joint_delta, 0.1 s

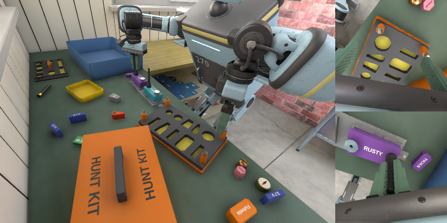R joints 124 54 -81 127 96 -97 -142, 413 -221 90, 0 0 -100, 57 -82 0, 10. L joints 125 71 -72 130 103 -105 1, 382 314 138, -1 1 -100, 87 49 0, 110. Torso joints 317. Base. Camera 728 496 419, -48 -62 -62, -83 56 7

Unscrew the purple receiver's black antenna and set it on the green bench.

R498499499500498500260490 L499500499500499501500500 T501 B500500500
